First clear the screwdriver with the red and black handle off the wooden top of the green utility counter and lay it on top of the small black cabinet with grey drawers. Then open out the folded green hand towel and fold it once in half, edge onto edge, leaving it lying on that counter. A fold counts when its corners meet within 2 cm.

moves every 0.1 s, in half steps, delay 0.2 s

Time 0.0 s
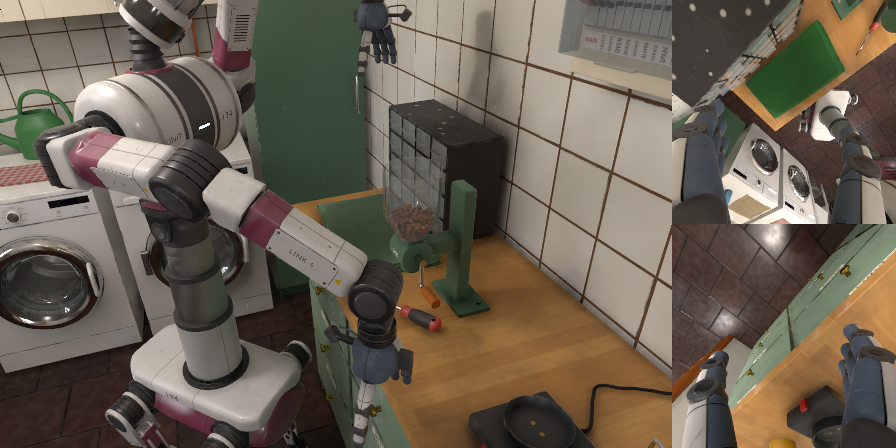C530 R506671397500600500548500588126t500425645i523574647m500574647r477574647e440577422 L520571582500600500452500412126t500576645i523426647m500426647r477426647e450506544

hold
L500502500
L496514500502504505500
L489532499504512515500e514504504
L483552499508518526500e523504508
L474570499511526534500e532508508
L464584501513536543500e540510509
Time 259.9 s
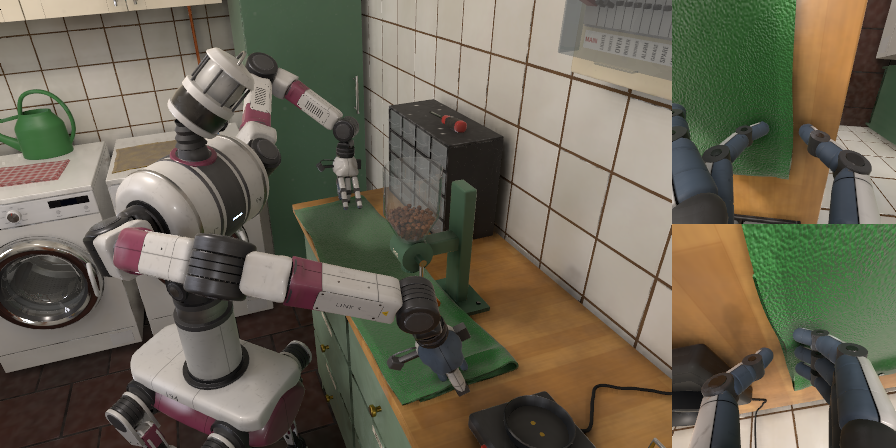C530 R545685421538591517479491597024t500478645i523519646m500520647r477520646e447610413 L495687623492599490474507596034t500527645i523398629m500475646r477397629e435587646

R479512493i500502502 L511502501
R479514493 L511502501
R479514493 L513502501t500501500m500499500
R481514493 L510504502
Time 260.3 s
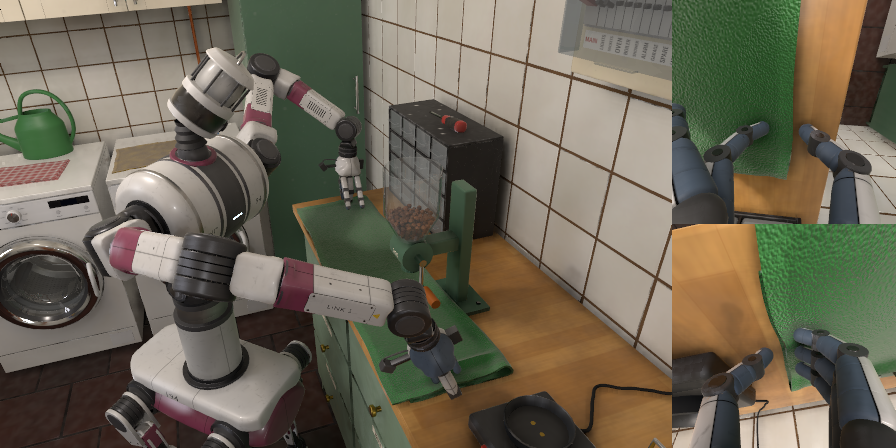C530 R540685420538591517479491597024t500478645i523520646m500520647r477520646e443607409 L498687623492599490474507596034t500527645i523398629m500475647r477397629e437587647

R484514493 L508502502
R487514494i500502503 L506502501
R491514496 L506502501m500499501
R493514497i500503503
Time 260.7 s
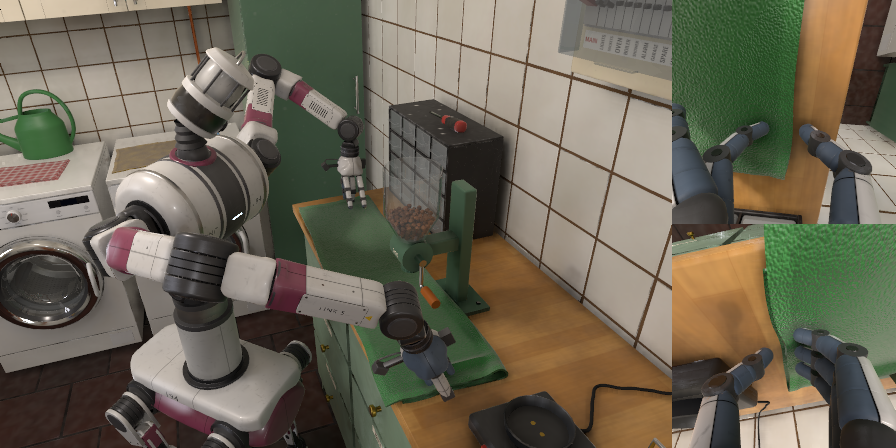C530 R538685419538591517479490597024t500478645i523520646m500520647r477520646e441606407 L499687624492599490474507596034t500527645i523398629m500475646r477397629e438588647

Ri500503502
hold
Lm500499500
R497512497 L500500500
R499498497498500499500 L500484500m500498500
R503482499500500496500 L500466500500500500500
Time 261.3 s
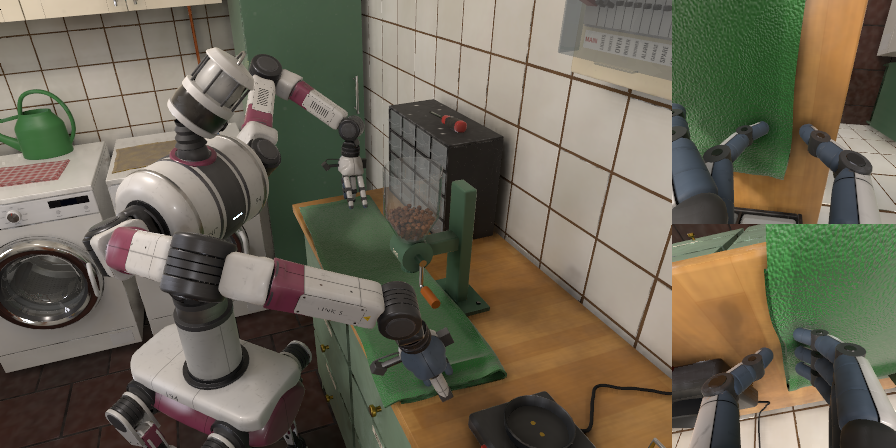C530 R537685419538591517479490597024t500478645i523520647m500520647r477520646e440605407 L499687624492599490474507596035t500527645i523398629m500475647r477397629e438588647

R513478500502500486500i500503501 L496462505495506498500m500499500
R525484498503500479500i500501500 L488472512486512496500m500501500
R529494500505502476500i500499499 L484486517482516496500
R531498499506502477500i500498498 L485496519480520495500
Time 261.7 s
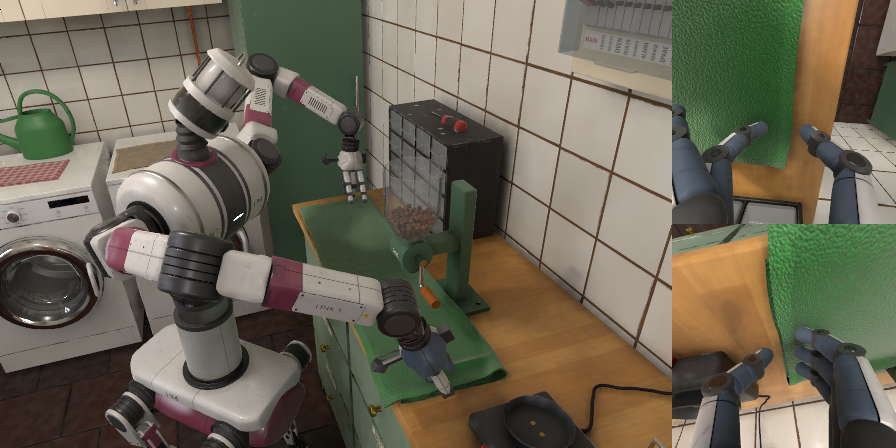C530 R539682418543588518479491597024t500478645i523522648m500520647r477520646e439604406 L499681625493599488477510597036t500527645i523398629m500473647r477397629e432588646

R529498498506502477500 L482500520479522493500
R531498499506502477500 L481500522477520494500
R536504503506502478500 L480500524477520494500
R541508506504502482500 L481500522478522494500
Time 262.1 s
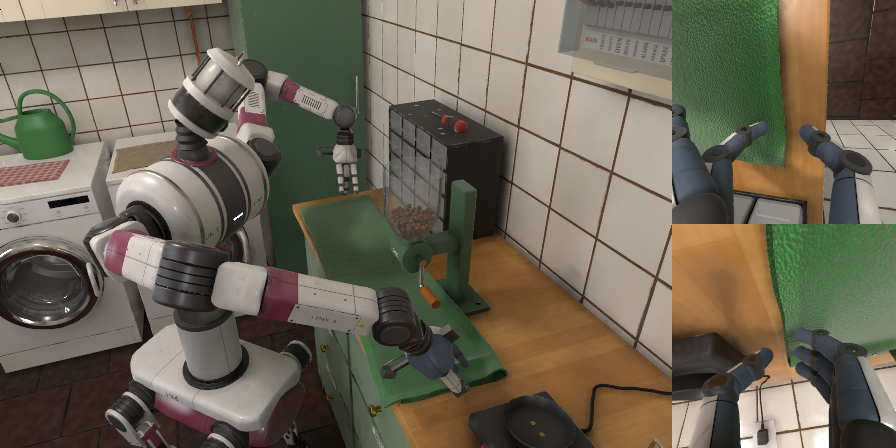C530 R546681418558579521478490597024t500478645i523520646m500520647r477520646e437608403 L495679628494596474492525596035t500527645i523398629m500474647r477397629e424594648

R541510508 L481500522479522493500
R533510509502500496500 L481502522479520493500
R519508507501500498500 L481502522478520494500
L482500520478522494500
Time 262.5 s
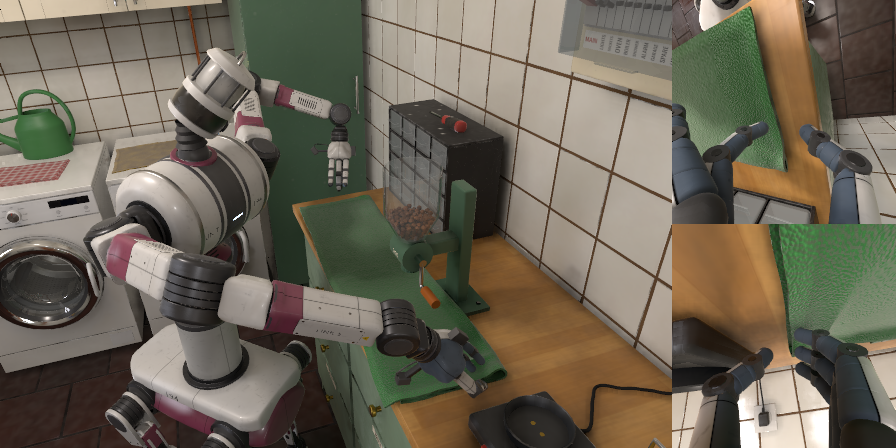C530 R554682419565572522478490597024t500478645i523520646m500520647r477520646e441615405 L491679633494591459508541591035t500527645i523398629m500474647r477397629e419601650

L482500520478522494500
L482502520478522494500
L484502521478520494500
L484500521478520494500
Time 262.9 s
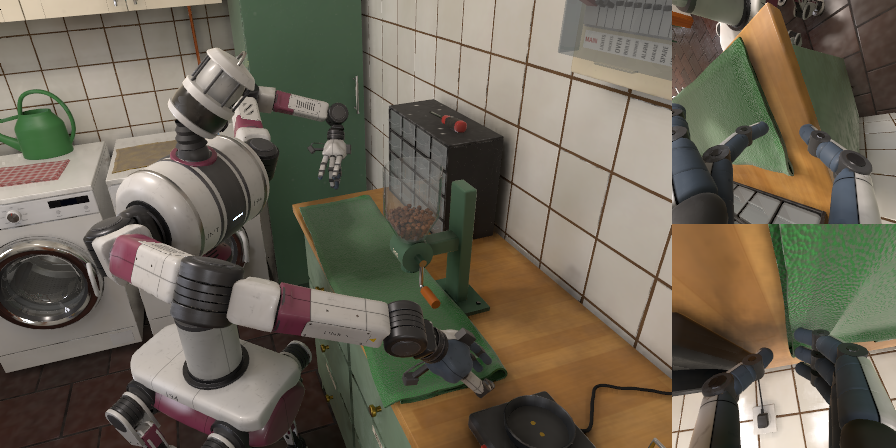C530 R556682420566572522478490597024t500478645i523520646m500520647r477520646e442615405 L487679637491584446524555580035t500527645i523398629m500474647r477397629e418608652

L481500522478522494500
L482502520479522493500
L482502520479520493500
L483502518480520495500
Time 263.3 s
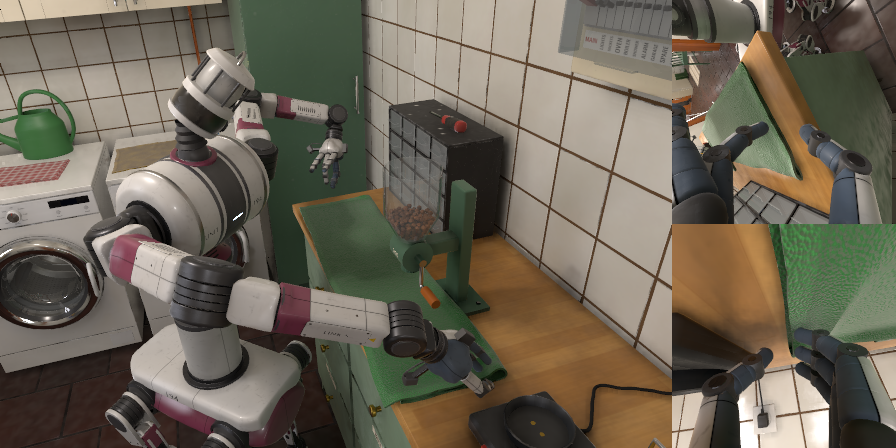C530 R556682420566572522478490597024t500478645i523520646m500520647r477520646e442615405 L483679642485574435538565565035t500527645i523398629m500475647r477397629e420614654

L486500516484516497500
L491500511488512497500
hold
L499500502498502499500
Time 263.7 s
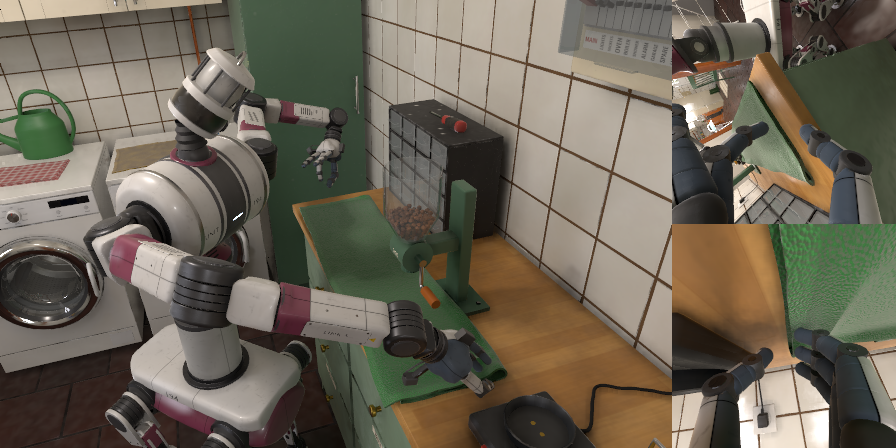C530 R556682420566572522478490597024t500478645i523520646m500520647r477520646e442615405 L480679645479566427548571551035t500527645i523398629m500475647r477397629e423618655

hold
hold
R510498502
R521496507
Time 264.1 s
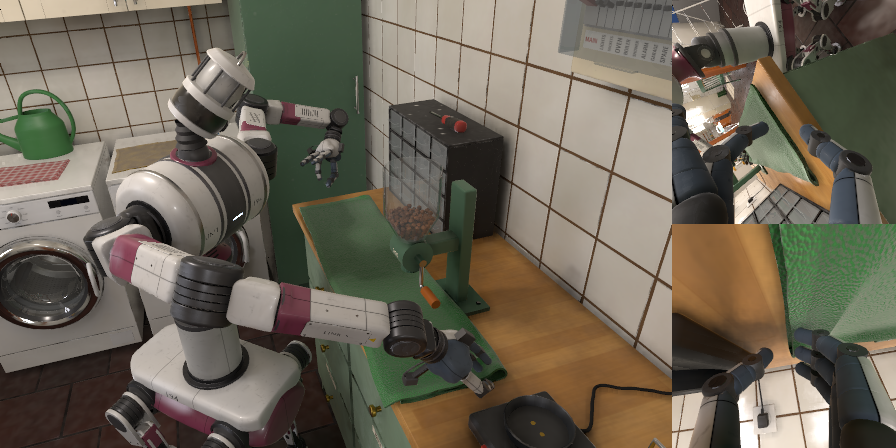C530 R556682420566572522478490597024t500478645i523520646m500520647r477520646e442615405 L479679645478564427550572548035t500527645i523398629m500475647r477397629e423619655

R527496508
R527498508
R527496508501500498500
R525498507502500496500
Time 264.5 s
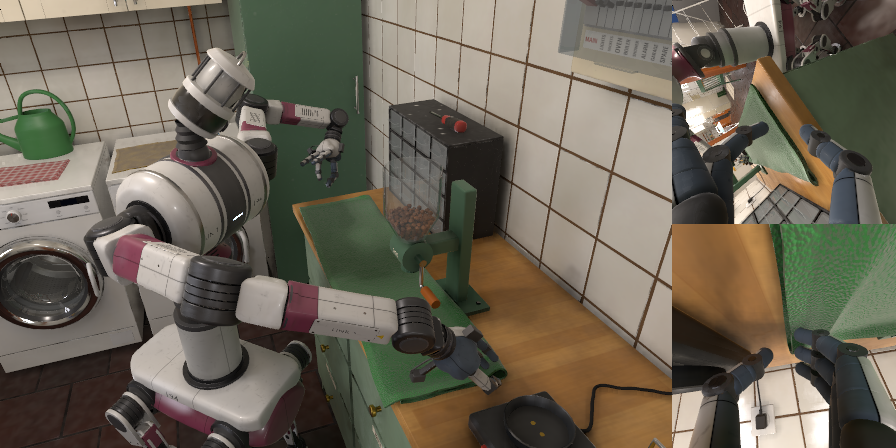C530 R561682421566572522478490597024t500478645i523520646m500520647r477520646e446618409 L479679645478564427550572549035t500527645i523398629m500475647r477397629e423619655

R523500506502502496500
R522500506502502496500
R520502505501500494500
R520502505501500494500
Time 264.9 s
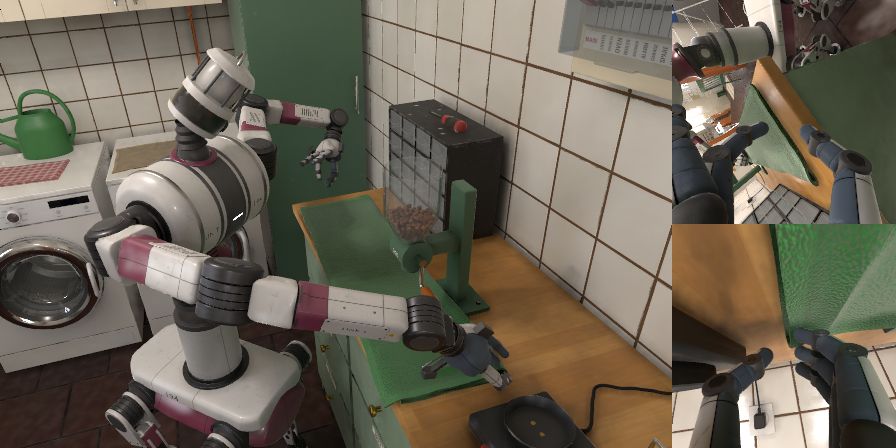C530 R566681423568570523479489597024t500478645i523520646m500520647r477520646e449621413 L479679645478564427550572549035t500527645i523398629m500475647r477397629e423619655

R522500506
R521502507500502496500
R521502507
R520502505502500496500
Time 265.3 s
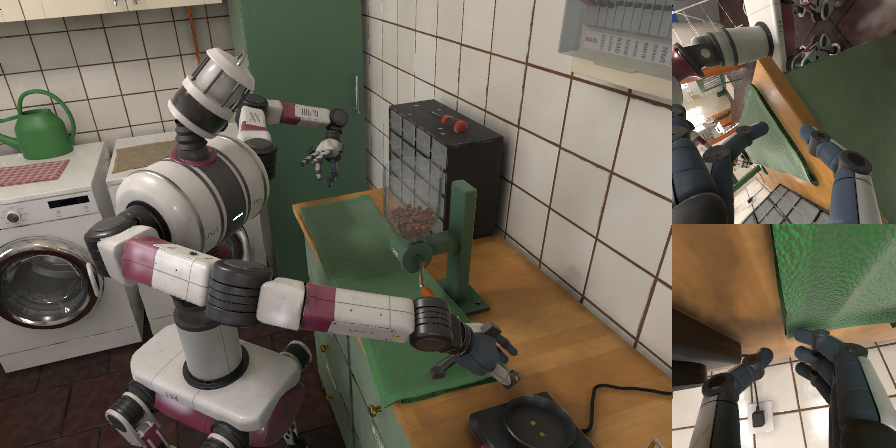C530 R570681424570568523478490597024t500478645i523520646m500520647r477520646e452625416 L479679645478564427550572549035t500527645i523398629m500475647r477397629e423619655

R518504504
R515504505
R514502504
R514504504
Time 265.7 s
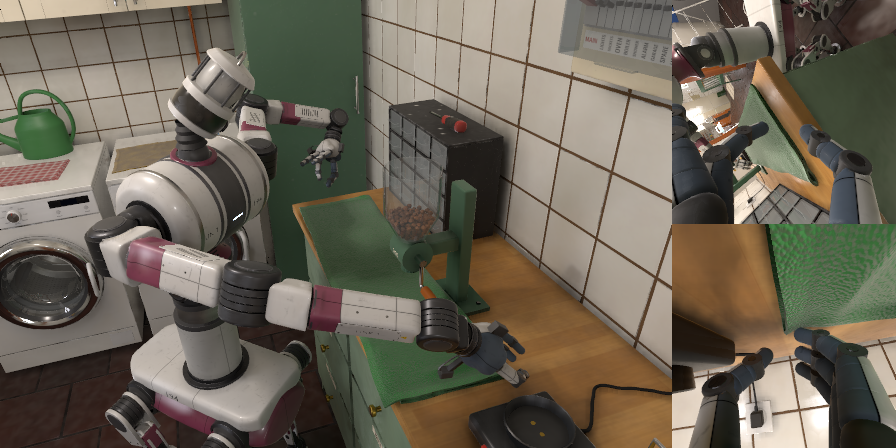C530 R574682425571567523478489597024t500478645i523520646m500520647r477520646e455629421 L479679645478565427550572549035t500527645i523398629m500475647r477397629e423619655

hold
hold
hold
R500484500
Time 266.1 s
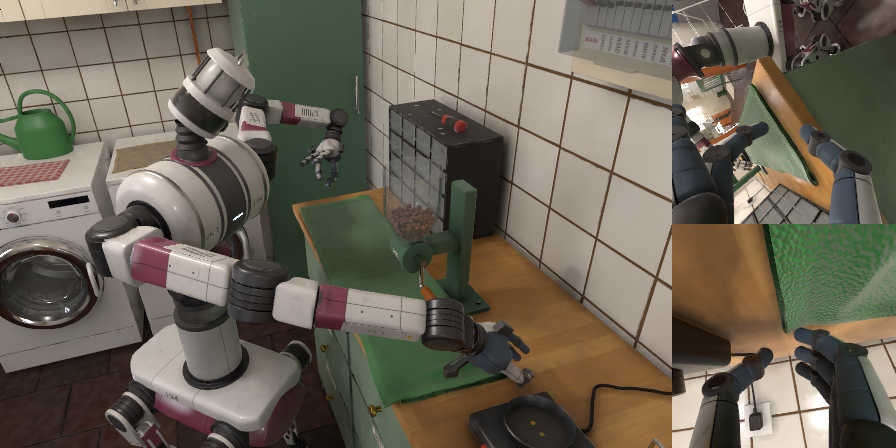C530 R576682426571567523478489597024t500478645i523520646m500520647r477520646e457631425 L479679645478564427550572549035t500527645i523398629m500475647r477397629e423619655

R497466501
R486454498498498504500
R469456495499496506500
R454464494502494510500
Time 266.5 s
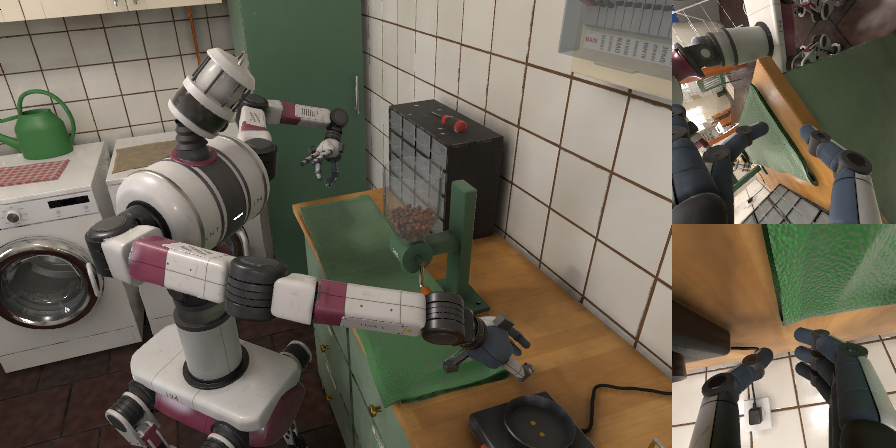C530 R575677425570567523478490597024t500478645i523520646m500520647r477520646e456626422 L479679645478564427550572548035t500527645i523398629m500475647r477397629e423619655

R444474492501494512500
R449480492501494512500
R460484495502494510500
R477492498501496507500
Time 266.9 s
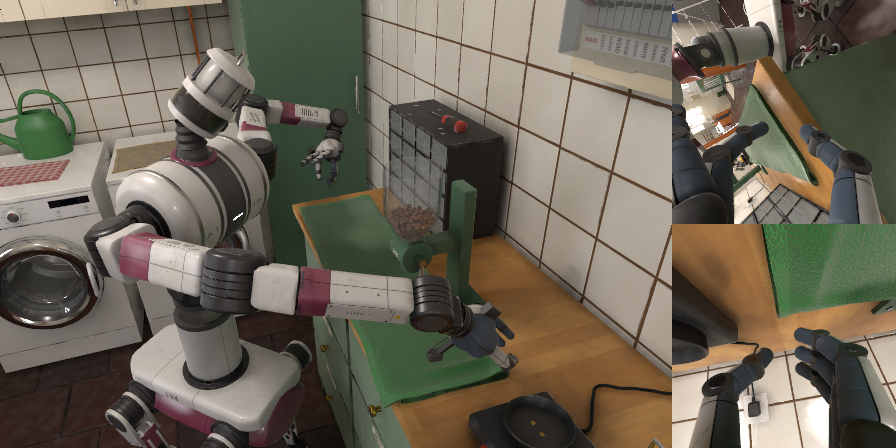C530 R564670424565572526475488596024t500478645i523520646m500520647r477520646e448615413 L479679645478564427550572548035t500527645i523398629m500475647r477397629e423619655

hold
hold
hold
R502498501
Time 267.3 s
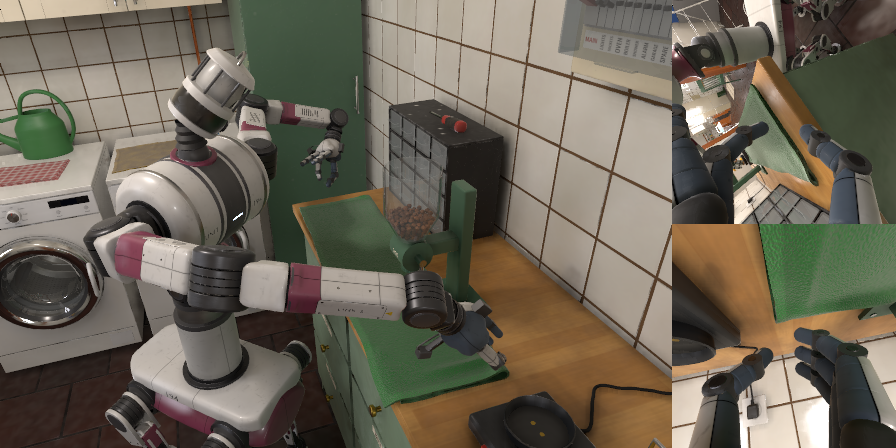C530 R561669424562574527474486596024t500478645i523520646m500520647r477520646e447614411 L479679645478564427550572549035t500527645i523398629m500475647r477397629e423619655

R500496500e499502493
R500494500e498502486 Le502504492
Re498502479 L500498500e503506488
Re497500477 Le505508485
Re498500475 Le507510481
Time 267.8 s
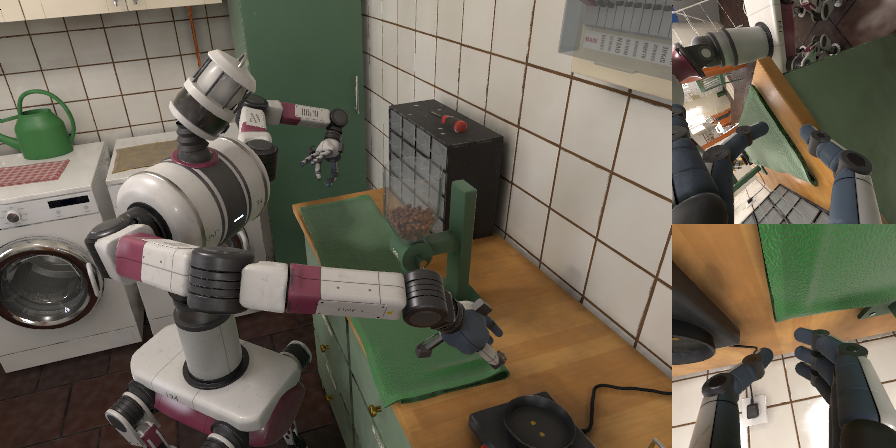C530 R561669424562574527474486596024t500478645i523520646m500520647r477520646e447614409 L479679646478565427550572549035t500527645i523398629m500475647r477397629e424619654

R500498500e498502475 L498500499e507510479
R500500500e499504478 Le509510480
R500500500e501504483 L500500500e509508484
R500502500e501504489 Le508506488
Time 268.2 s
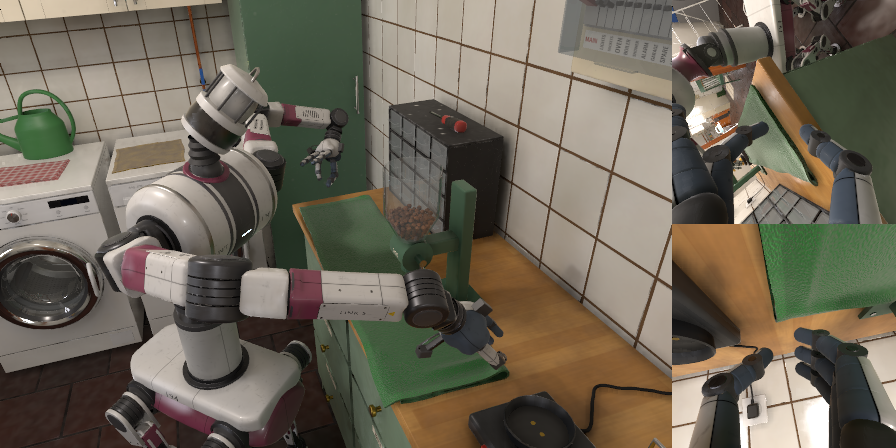C530 R561669424562574527474486596024t500478645i523520646m500520647r477520646e447615404 L479679645478565427550572549035t500527645i523398629m500475647r477397629e425621649

Re501504494 L500502500
hold
R500500500
hold
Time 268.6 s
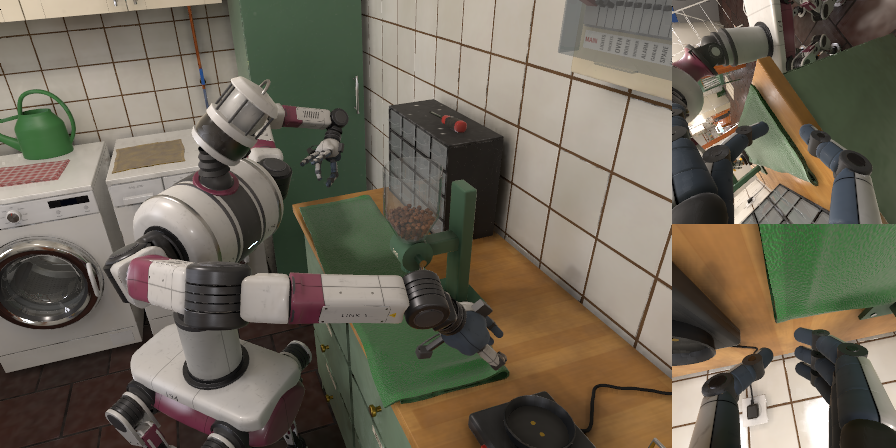C530 R561670424562574527474486596024t500478645i523520646m500520647r477520646e447615402 L479679645479565427550572549035t500527645i523398629m500475647r477397629e426622648

hold
hold
Rt500494502i500510503m500507502r500510503
R500500500t500477505i500531505m500523504r500532505
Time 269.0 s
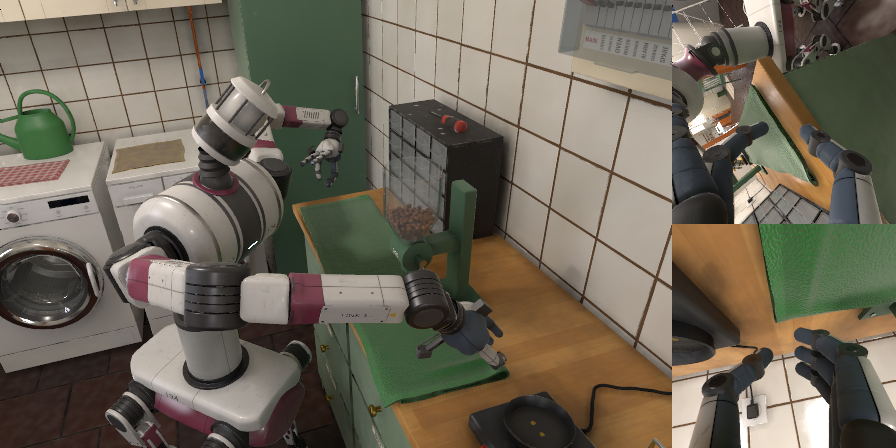C530 R561670424562574527474486596024t500478645i523520646m500520647r477520646e447615402 L479679645478564427550572549035t500527645i523398629m500475647r477397629e426622648

Rt500458503i500560496m500541503r500556497
Rt500452498i500564486m500545498r500564485
Rm500534495r500547483
Rr500527486
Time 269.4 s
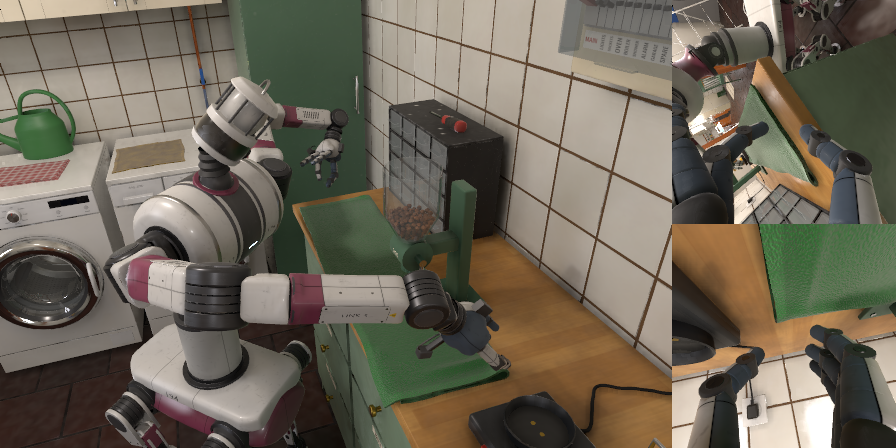C530 R561669424562574528474486596077t500453650i523561650m500548651r477559650e447615402 L479679645478564427550572549035t500527645i523398629m500475647r477397629e426622648

Rt500490497i500513491m500507498r500513491
Rt500495498i500510492r500507495
Rt500501499m500496500r500507495
Rt500511499i500504496m500488500
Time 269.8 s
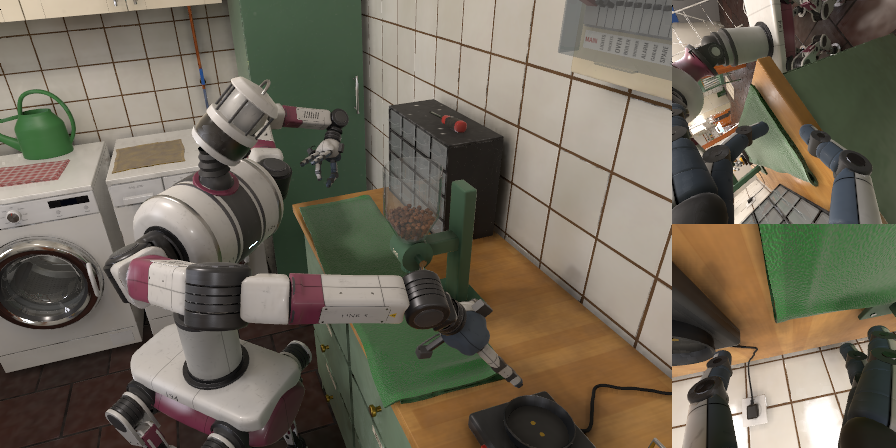C530 R561669424562574528474486596126t500427646i523595636m500573647r477596634e447615402 L479679645478564427550572549035t500527645i523398629m500475647r477397629e426622648

Rm500488500
R500502500t500510499m500489499
R502504501502500501500t500508500m500489500
R501506503504500502500t500507500m500489500
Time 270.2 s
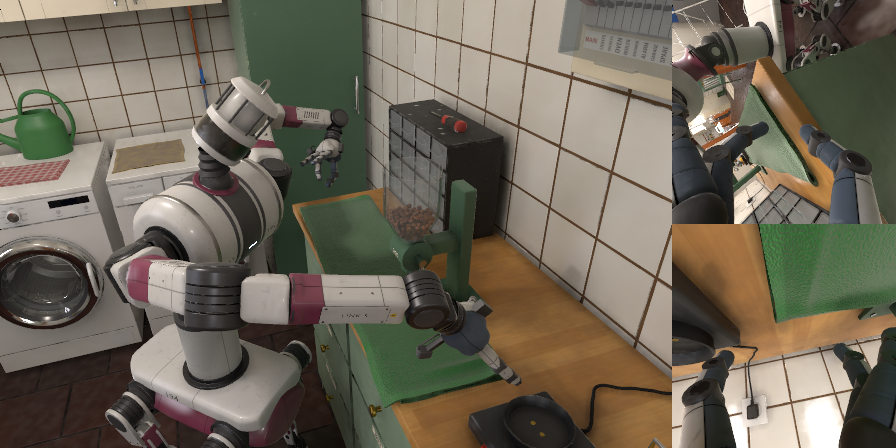C530 R561669424562574528474486596109t500435645i523602629m500562647r477603629e447615402 L479679645478564427550572549035t500527645i523398629m500475647r477397629e426622648

R501506503t500507500m500488500
R501506503504500502500t500507500m500488500
R502506501503498503500t500507500m500488500
R502508501505498504500t500508500m500488500
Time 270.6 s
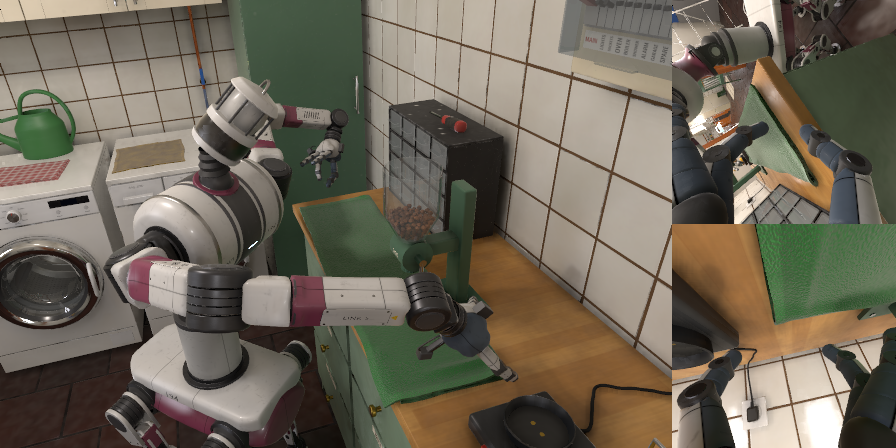C530 R562670424561574529474484595088t500443645i523602629m500549647r477603629e447617402 L479679645478564427550572549035t500527645i523398629m500475647r477397629e426622648

R504510502505500502500t500509500m500488500
R503510503505500502500t500509500m500488500
R501510503505500502500t500509500m500490500
R501510503505500502500t500509500m500495500
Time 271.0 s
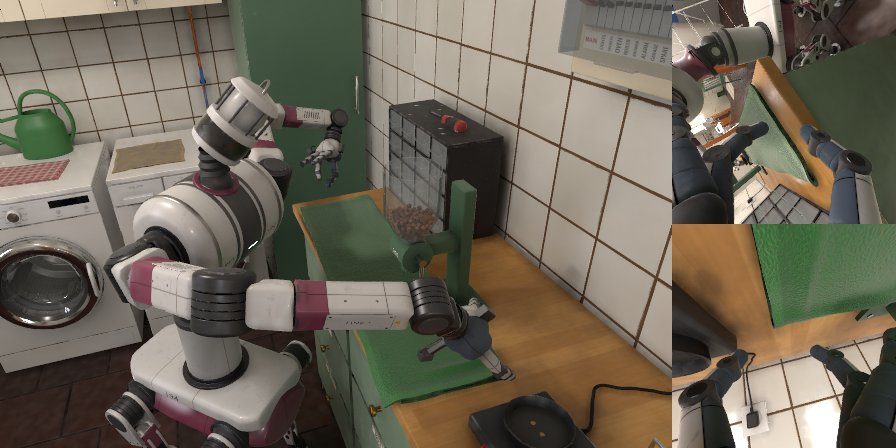C530 R562672425559574532474480594066t500451645i523602629m500535647r477603629e449619403 L479679645478564427550572549035t500527645i523398629m500475647r477397629e426622648

R502510501505500504500t500509500m500496500
R504510502505500504500t500511500
R504512502505500502500t500512500
R504512502505498502500t500501499m500498499
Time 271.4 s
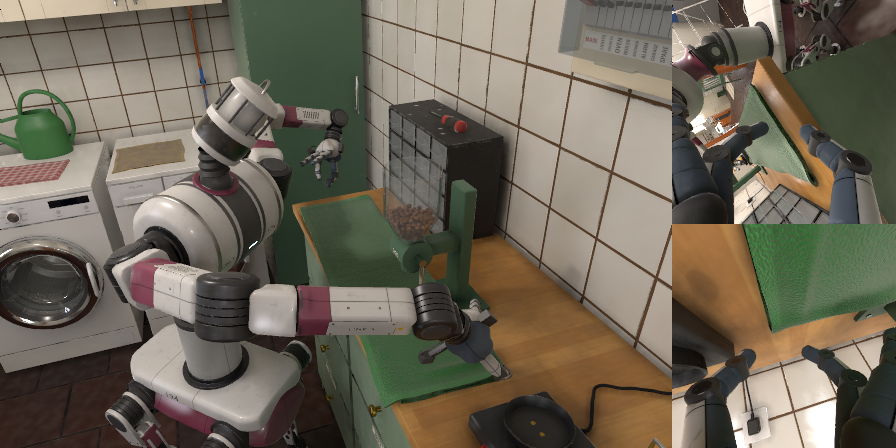C530 R562674425557574535474476594049t500460646i523602629m500527647r477603629e450622403 L479679645478564427550572549035t500527645i523398629m500475647r477397629e426622648

R503512503506498505500t500504499i500498502m500491498r500499501
R503512503506500505500t500503499i500501500m500499500r500500499
R503510503505500502500t500508499i500498502m500493499r500499501
R502510501505500502500t500502500i500501500m500504501r500501499
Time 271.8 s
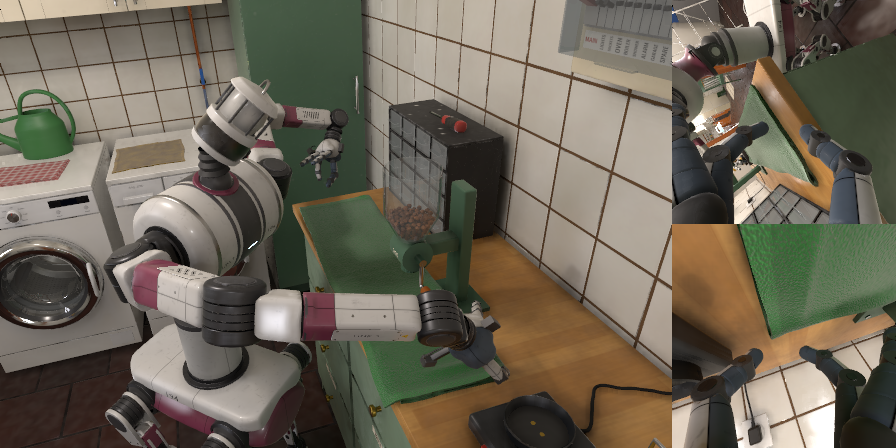C530 R563677426555574538474471592038t500467645i523602630m500522646r477602629e452625404 L479679645478564427550572549035t500527645i523398629m500475647r477397629e426622648

R502510501505500504500t500503500r500503497
R504510502505500504500m500505501r500502498
R504510502505498502500r500502498
R502512501505498502500
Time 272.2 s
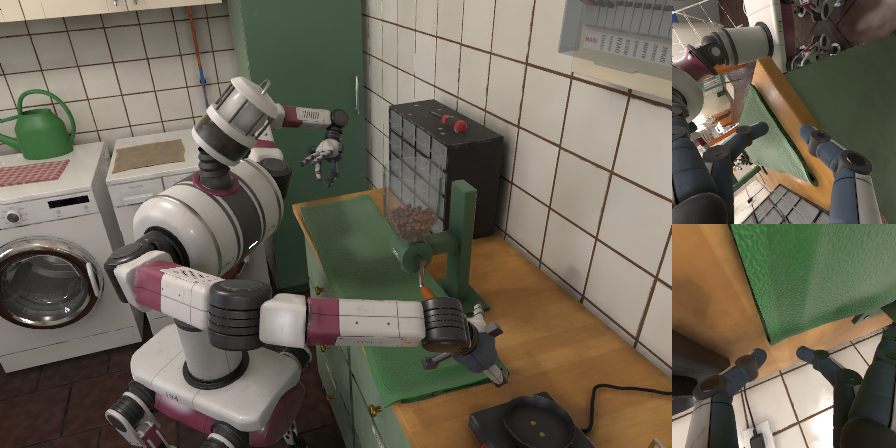C530 R563679426553574541475467591035t500471645i523602630m500524646r477601631e454627406 L479679645478564427550572549035t500527645i523398629m500475647r477397629e426622648

R502510501505500502500i500502498r500503497
R501506503505500502500
R501506503
R502508501503500503500
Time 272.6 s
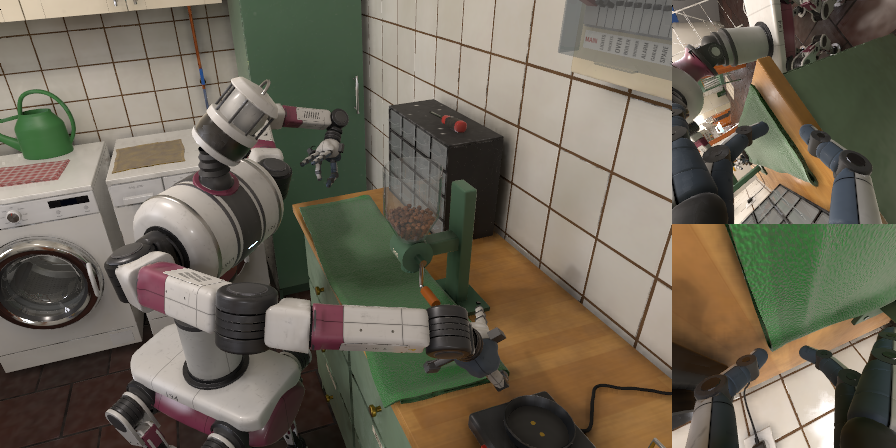C530 R564681427551573545475463589036t500472645i523601631m500525647r477601631e455630407 L479679645478564427550572549035t500527645i523398629m500475647r477397629e426622648

R502508501503500503500
R502506501
R502504501502500501500
hold
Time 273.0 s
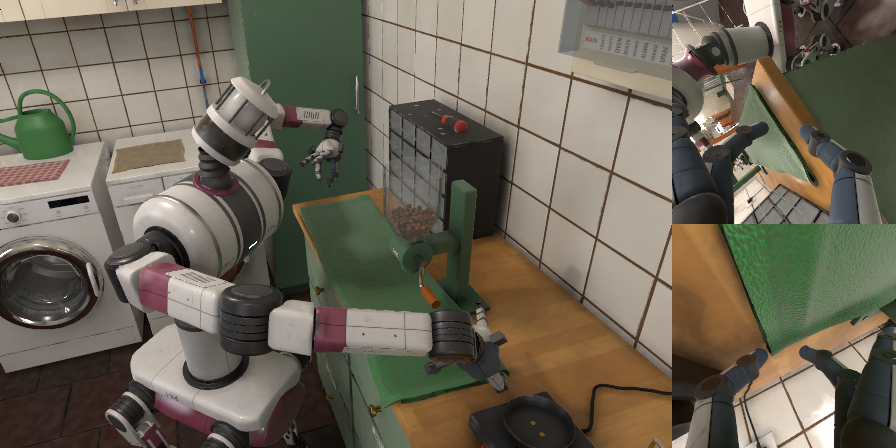C530 R564682427550573546476461589036t500472645i523601631m500525647r477601631e456632408 L479679645478564427550572549035t500527645i523398629m500475647r477397629e426622648

R500502500502500501500
R500504500
R500508500
R500508500
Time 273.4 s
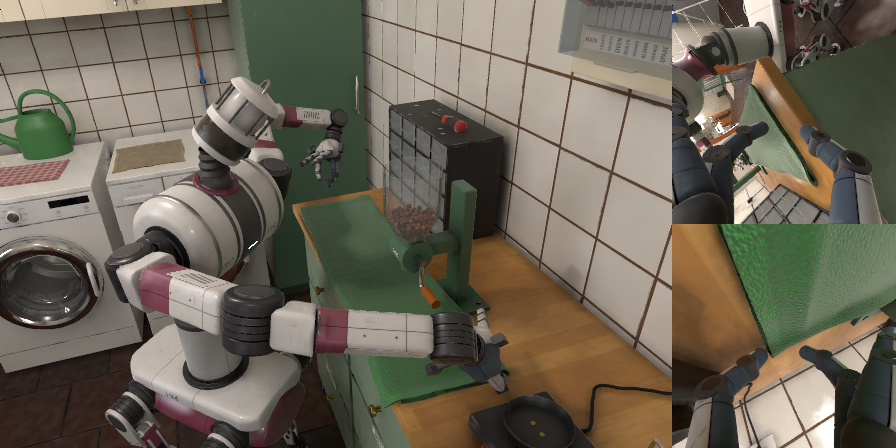C530 R564683427549573547476459588036t500472645i523601631m500525647r477601631e457633408 L479679645478564427550572549035t500527645i523398629m500475647r477397629e426622648

R500506500
hold
hold
hold
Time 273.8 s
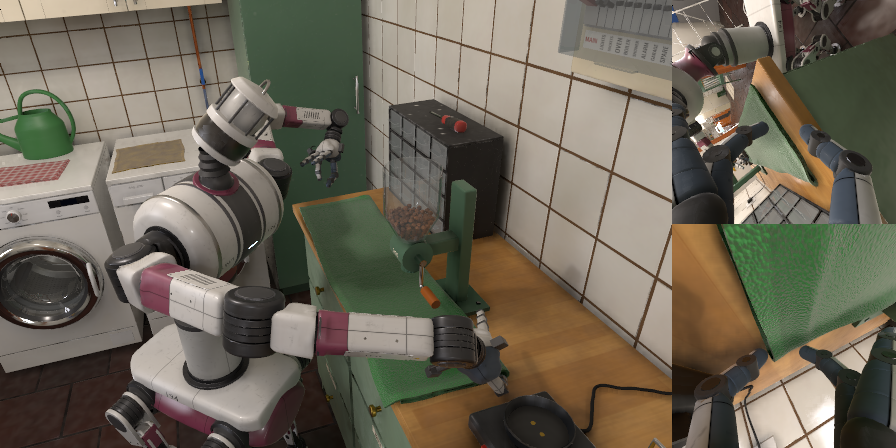C530 R564684427549573547476459588036t500472645i523601631m500525647r477601631e457633408 L479679645478564427550572549035t500527645i523398629m500475647r477397629e426622648

R502502505
R504502511
R501502516
R497502516
R494500513
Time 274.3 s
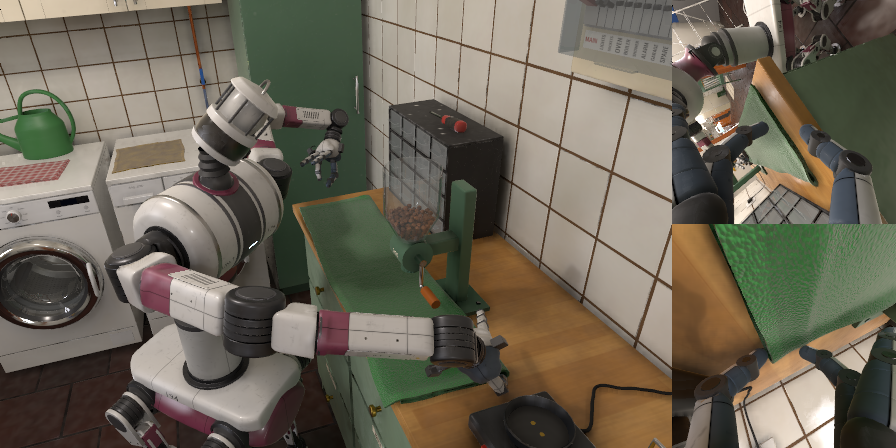C530 R565685429549573547476459588036t500472645i523601631m500525647r477601631e457633409 L479679645478564427550572549035t500527645i523398629m500475647r477397629e426622648

R492500512
R489500510
R486500507
R486500502
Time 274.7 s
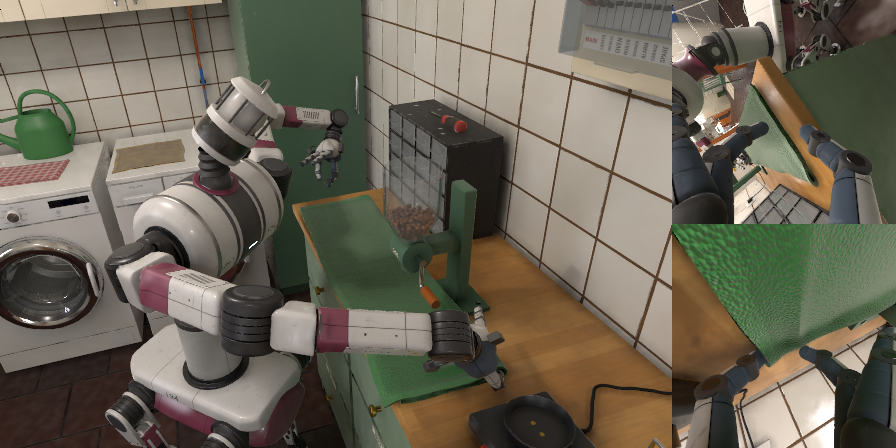C530 R563685431549573547476459588036t500472645i523601631m500525647r477601631e455631407 L479679645478564427550572549035t500527645i523398629m500475647r477397629e426622648

R486500498
R486498498
R487498499
hold
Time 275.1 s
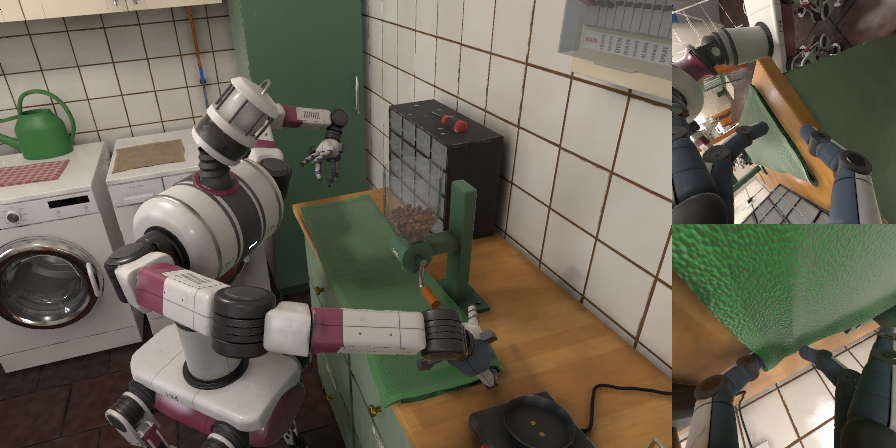C530 R560685432549573547476459588036t500472645i523601631m500525647r477601631e453630404 L479679645478564427550572549035t500527645i523398629m500475647r477397629e426622648

hold
R500500500
hold
Rt500503500i500502498m500497500r500502498
R498502499i500501499m500495499
R496502498i500502498m500497500
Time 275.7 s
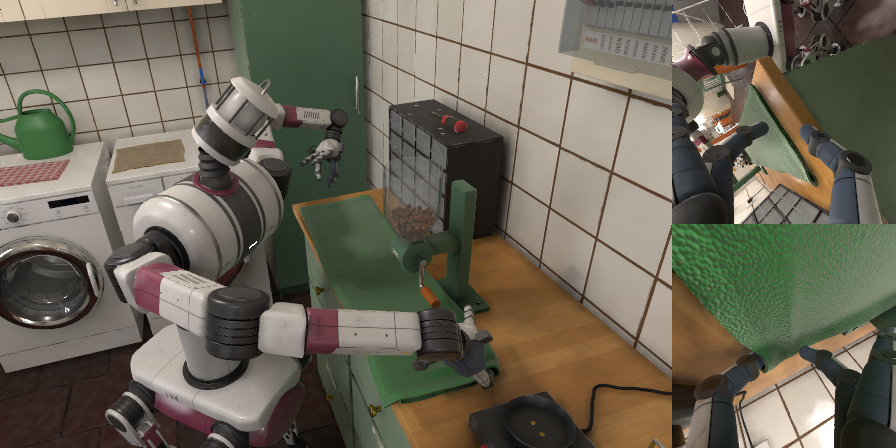C530 R559685432549573547476459588035t500472645i523601631m500525647r477601631e452629403 L479679645478564427550572549035t500527645i523398629m500475647r477397629e426622648

R495502498t500504500m500497500
R495500498t500504500m500496500
R495502498t500504500m500495500
R497502497t500504500m500495500
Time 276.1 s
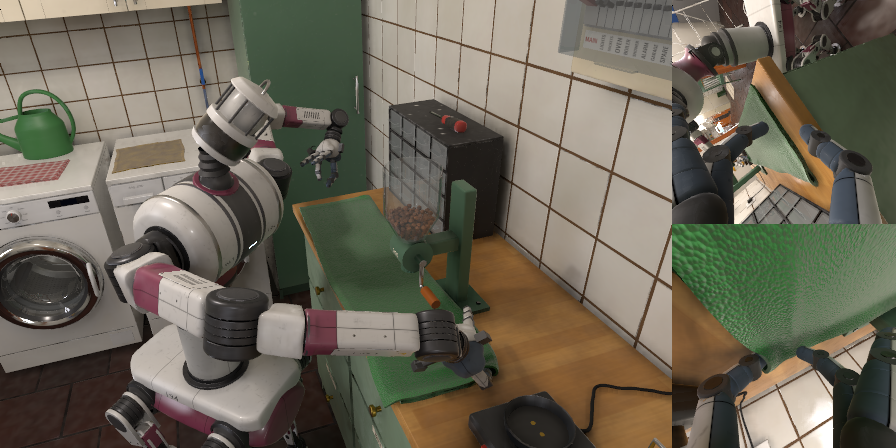C530 R558685431549573547476459588027t500476645i523600631m500521646r477600632e451629402 L479679645478564427550572549035t500527645i523398629m500475647r477397629e426622648

R497502497t500504500m500496500
R497500497t500508500m500495500
R499500497t500504500m500495500
R501500498t500504500m500495500
